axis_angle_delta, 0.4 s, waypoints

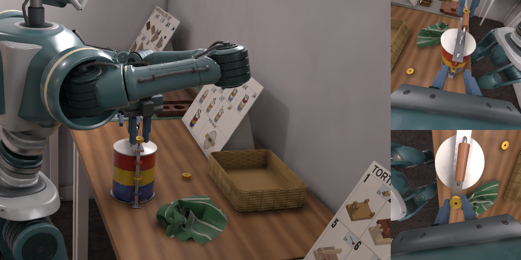R 277 -81 1055, 1 0 -100, 100 -6 1, 27. L 355 104 1028, -30 -70 -64, -92 40 0, 38. Base. Camera -531 -1379 1668, 57 74 -35, 81 -58 8

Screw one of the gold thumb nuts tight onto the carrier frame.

right position: 0.0 0.0 -0.7; gripper: 1.4
left position: 0.0 0.0 0.0
base: 0.0 0.0 0.0
